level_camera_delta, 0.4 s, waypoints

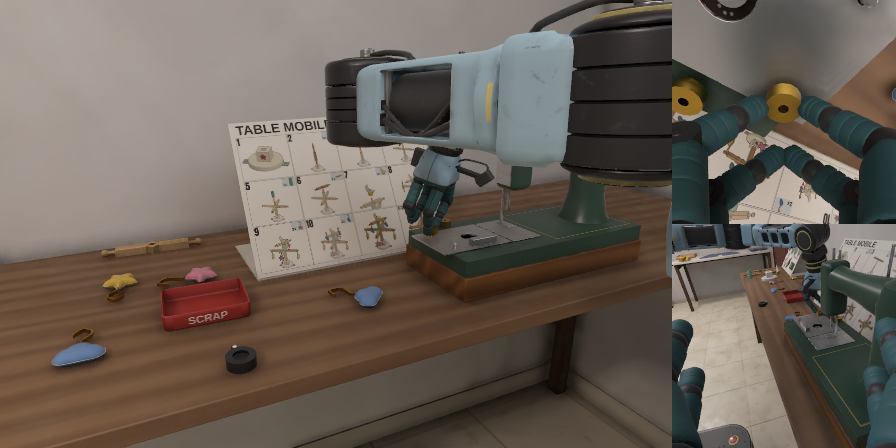R 631 106 782, -99 7 -14, -14 9 99, 112, tips 19 -66 131, 19 66 131, -19 66 131, -19 -66 131. L 149 272 827, -21 97 13, -54 0 -84, 17, tips 18 16 131, 19 -17 131, -19 -6 127, -19 6 127. Camera 370, -1 31 95, 100 2 0

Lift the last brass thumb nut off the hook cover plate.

R500500500500500500500 L500499483500373501485t500487495i500520492m500508496r500493496
